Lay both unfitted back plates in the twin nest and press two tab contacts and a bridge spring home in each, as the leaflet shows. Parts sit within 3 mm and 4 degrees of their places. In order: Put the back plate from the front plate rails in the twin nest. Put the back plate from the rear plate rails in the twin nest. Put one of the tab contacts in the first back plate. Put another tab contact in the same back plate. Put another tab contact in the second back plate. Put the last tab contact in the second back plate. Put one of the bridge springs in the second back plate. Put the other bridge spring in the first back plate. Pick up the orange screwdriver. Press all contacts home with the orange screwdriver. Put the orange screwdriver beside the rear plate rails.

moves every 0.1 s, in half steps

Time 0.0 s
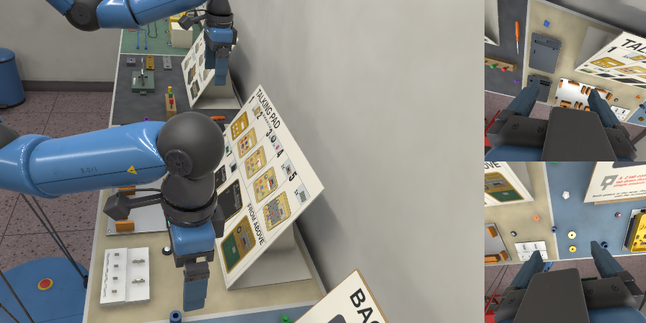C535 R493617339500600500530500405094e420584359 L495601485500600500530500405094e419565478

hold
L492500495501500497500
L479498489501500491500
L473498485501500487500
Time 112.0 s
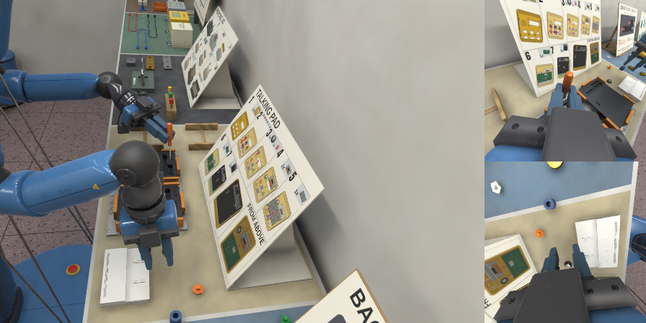C535 R478650370515599498403515481029e397624384 L470637461579533448445501417013e343619487

L502488495
L501482497500500500500
L491488514
L481494533
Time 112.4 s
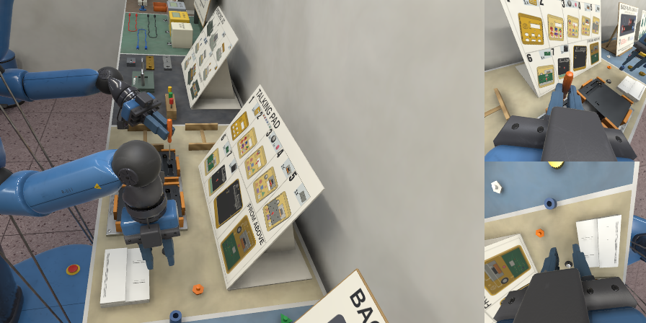C535 R479650370515599497403515481029e398624384 L468635463579534448445501417013e343619487

L477498541
L479500540
L485504527
L492508514
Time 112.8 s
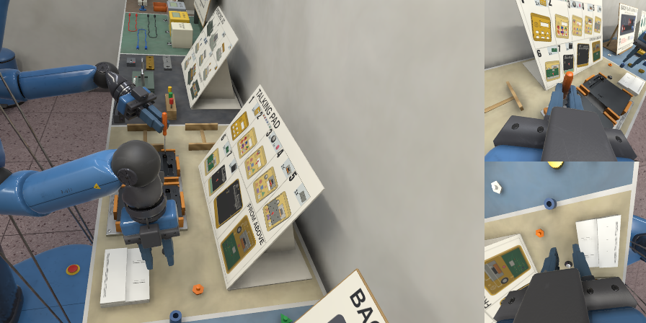C535 R478650370515599497403515481029e398624384 L464635470579534448445501417013e341618480

hold
hold
hold
L500504500
L498508501
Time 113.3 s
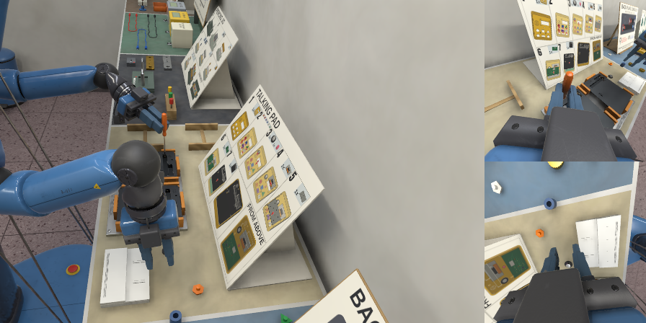C535 R478650370515599497403515481029e398624384 L464636470579534448445501417013e341617480

L499506503
L498502507
L498500507
L500498504
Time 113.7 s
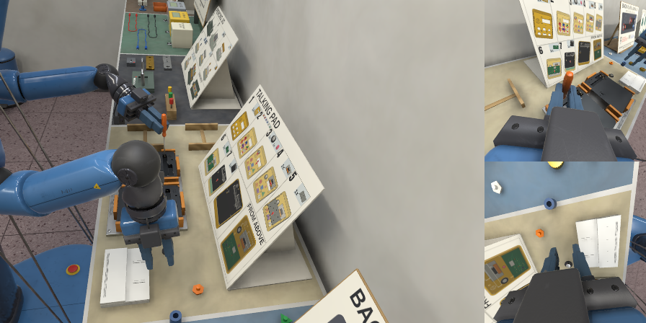C535 R478650370515599497403515481029e397624384 L464637472579534448445501417013e341617479

L499498503
hold
hold
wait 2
L499500503
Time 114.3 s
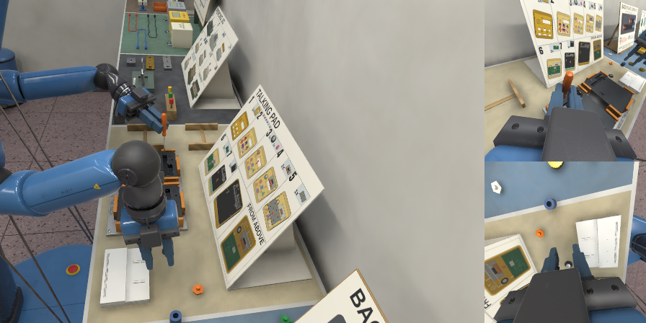C535 R478650370515599497403515481029e398624384 L464637472579533448445500417013e341617478

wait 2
L499500503503500501500
L499502503
L499512503
L497520503
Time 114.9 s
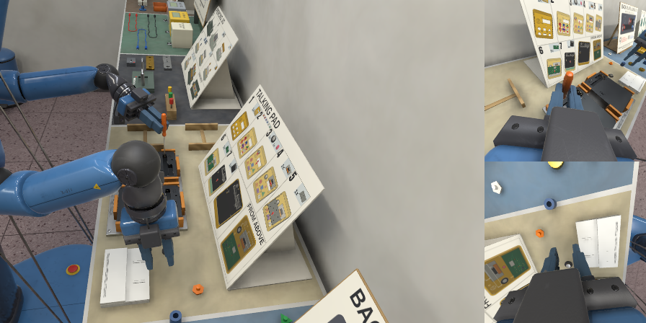C535 R478650370515599498403515481029e398624384 L464637472579533448445500417013e341617478

L497520503
hold
hold
L502508499
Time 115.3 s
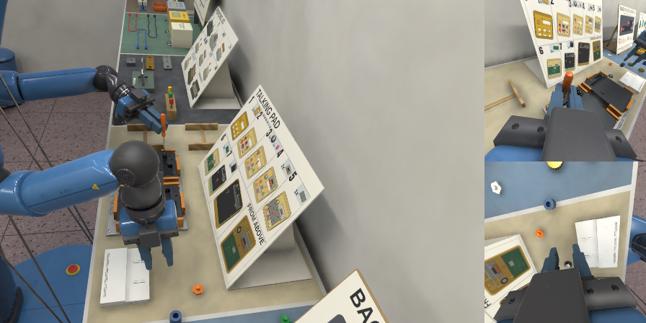C535 R478650370516599498403515481029e397624384 L463637472579531448445501417013e341617478

L503498497
L503490497
L504480499
L511474511504498505500
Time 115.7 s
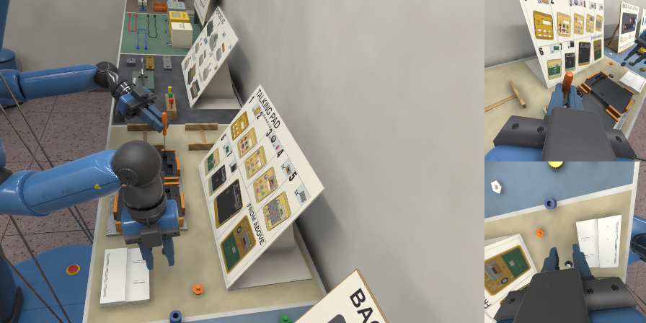C535 R479650370515599497403515481029e398624384 L464635472579534448445501417013e341618479

L523470526507494512500
L540476542512488519500
L553486555515484527500
L557492559515482528500
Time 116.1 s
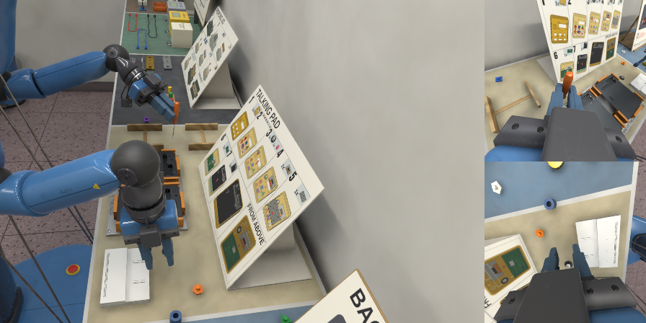C535 R478650370515599498403515481029e398624384 L471630479577546456450501413013e353622482

L553496561515482528500
L548502559513482529500
L543504556512482532500
L541506557512482532500
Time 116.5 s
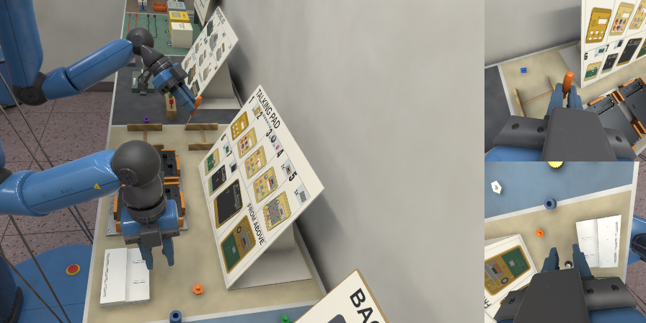C535 R478650370515599497403515481029e397624384 L482630492569567472462500407013e375624489

L539510556512482530500
L536516555510482531500
L533518554508482531500
L529518553508482531500
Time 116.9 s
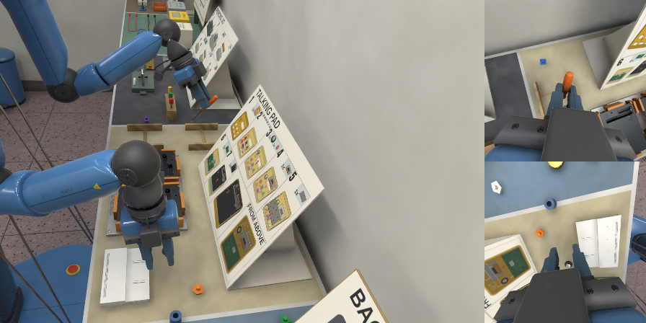C535 R478650370515599497403515481029e397624384 L492634506551585488477500403013e394622494

L525520553508482531500
L521522550506482532500
L519524550504484533500
L515524550502484533500
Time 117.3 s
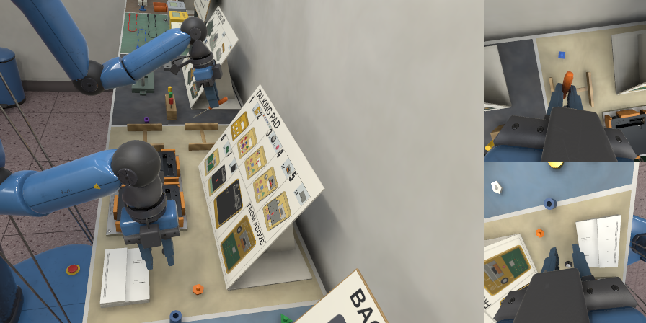C535 R478650370515599497403515481029e397624384 L497639517530595497490500400013e410616499

L512524547501482532500
L507526547501482532500
L505526545501482532500
L501524542499482530500
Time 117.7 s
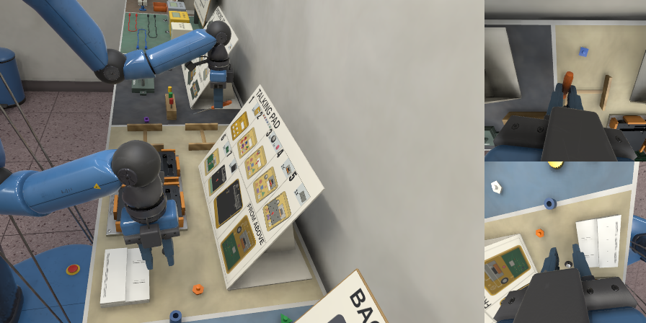C535 R478650370515599497403515481029e397624384 L499645528505600500504500400013e423609504

L497524542497484531500
L492526540497484531500
L487526539497482531500
L483526534494484530500
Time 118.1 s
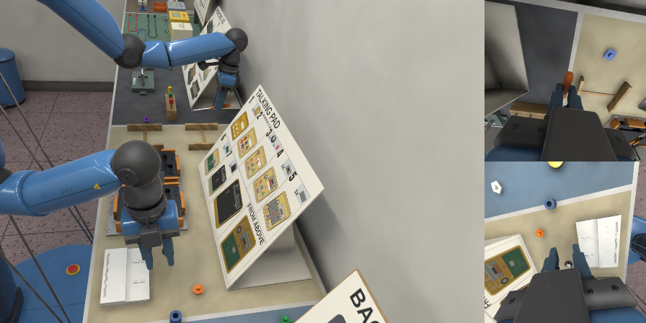C535 R478650370515599497403515481029e397624384 L498651537480598497518500402013e434598511

L480526527493486526500
L483532517496490517500
L491540510500496506500
L495542504501500502500
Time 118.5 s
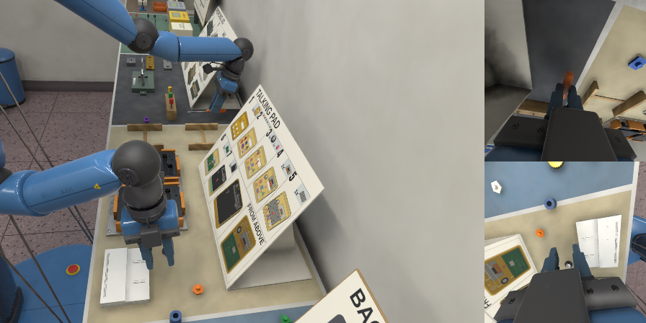C535 R478650370515599497403515481029e397624384 L494659541467594492525500403013e441589516

L498536501
L500526500
L502516499
L502506499
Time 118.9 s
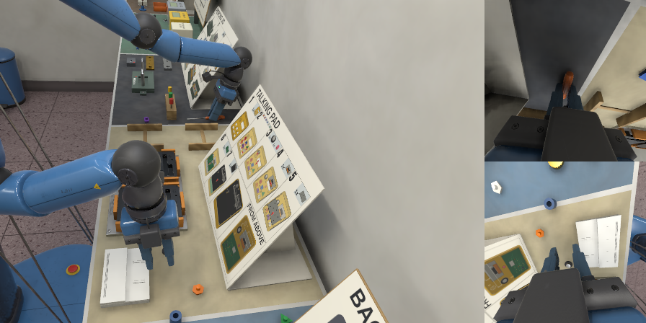C535 R478650370515599497403515481029e397624384 L494665541467594492525500403013e443586517

L500502500
hold
hold
L500500500500500500515
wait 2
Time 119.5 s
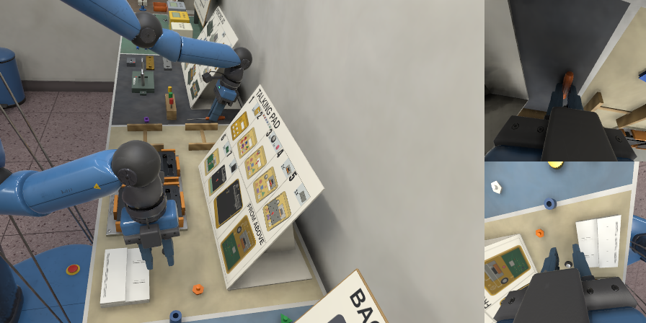C535 R478650370515599497403515481029e397624384 L494665541467594492525500403013e443586517

hold
hold
hold
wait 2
L498484501
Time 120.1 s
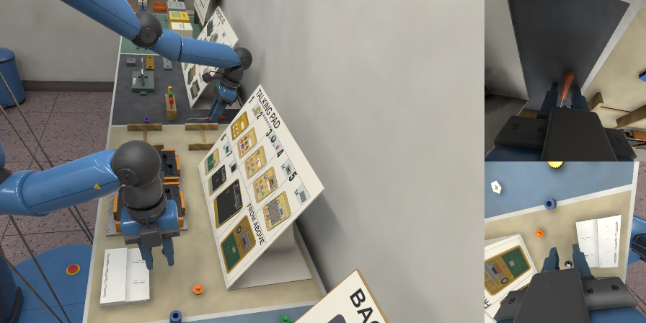C535 R478650370515599497403515481029e397624384 L494665541467594492525500403028e443586517

L500466500
L499450498501500497500
L497438497502500493500
L496446495507500484500
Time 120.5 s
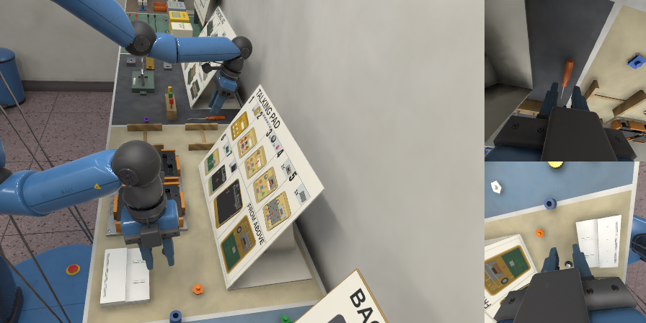C535 R479650370515599497403515481029e397624384 L494655541470595493525500403028e438593515

L495458493511500474500
L493464492512500470500
L495464491514500469500
L495462491514500469500
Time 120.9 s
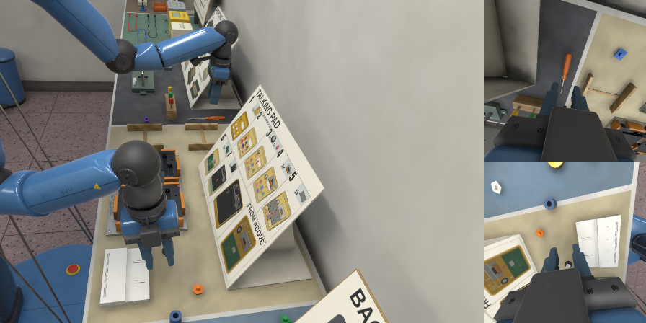C535 R478650370515599497403515481029e398624384 L493646540492600502525504403028e426605509

L495462491512500470500
L495468493511500472500
L496474495508500477500
L499486496506500487500
